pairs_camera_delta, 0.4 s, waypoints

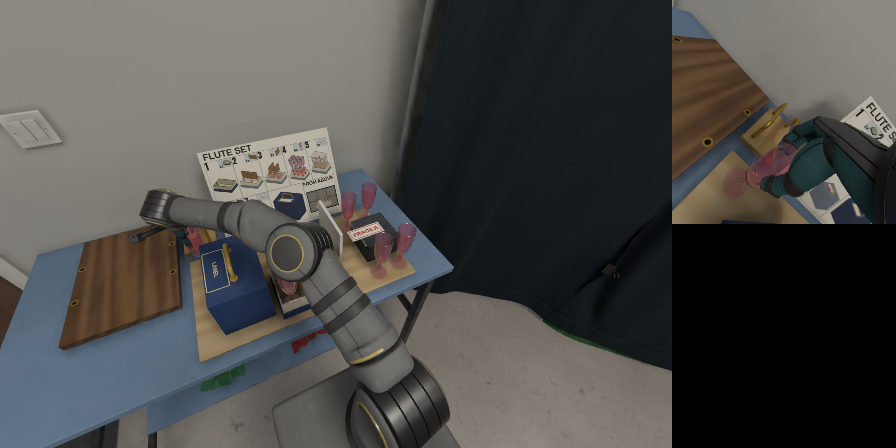R -399 36 737, 0 70 71, -42 -65 64, 41, tips 12 12 105, 18 64 105, 3 67 105. Base. Camera 1513, 0 -71 -71

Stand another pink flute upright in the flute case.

position x=+13 y=-25 z=-17 rotation rx=+0.0 ry=+1.1 rz=+1.0 grip=-17 thumb thumb_x=+1 thumb_y=+14 thumb_z=-2 index index_x=+0 index_y=-7 index_z=-1 middle middle_x=+1 middle_y=-5 middle_z=-1 | base forward=+0 left=+0 turn_left=+0.0
